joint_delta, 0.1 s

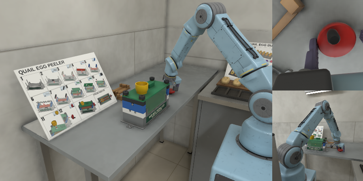R joints 22 42 -5 104 0 22 -7, 568 -248 22, 23 -13 -96, -48 -88 0, 67. Torso joints 586. Base. Camera 109 755 474, 52 -77 -38, -83 -56 0

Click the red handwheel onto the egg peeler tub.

R504499503501499499495460
